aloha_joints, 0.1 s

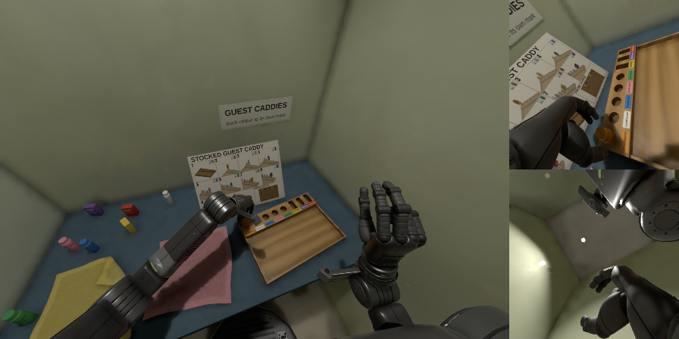R joints -37 12 9 139 13 57 -17, 242 -262 442, 83 -10 55, -52 23 82, 50, tips 15 14 124, 24 79 125, 6 80 125, -10 40 66, -22 39 59. L joints 31 12 -50 100 19 -75 23, 439 -32 95, -1 -2 -100, -84 54 0, 48, tips 15 -15 125, 24 -78 126, 6 -78 126, -10 -40 61, -22 -40 55. Torso joints 391. Base. Head -9 43. Camera 71 -14 689, 73 -11 -68, -15 -99 0
[0.544, 0.203, -0.875, 1.748, 0.338, -1.314, 0.399, 0.50, 0.015, -0.015, 0.125, 0.024, -0.078, 0.126, 0.006, -0.078, 0.126, -0.010, -0.040, 0.061, -0.022, -0.040, 0.055, -0.648, 0.216, 0.151, 2.431, 0.225, 0.988, -0.290, 0.52, 0.015, 0.014, 0.124, 0.024, 0.079, 0.125, 0.006, 0.080, 0.125, -0.010, 0.040, 0.066, -0.022, 0.039, 0.059, 0.391, 0.000, 0.000, 0.000, -0.150, 0.744]

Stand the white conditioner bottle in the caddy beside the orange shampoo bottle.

[0.548, 0.264, -0.823, 1.851, 0.383, -1.387, 0.406, 0.61, 0.015, -0.010, 0.124, 0.024, -0.083, 0.126, 0.006, -0.083, 0.126, -0.010, -0.040, 0.064, -0.022, -0.040, 0.058, -0.648, 0.216, 0.149, 2.432, 0.224, 0.988, -0.291, 0.52, 0.015, 0.014, 0.124, 0.023, 0.079, 0.125, 0.006, 0.080, 0.125, -0.010, 0.040, 0.066, -0.021, 0.039, 0.059, 0.391, 0.000, 0.000, 0.000, -0.150, 0.744]
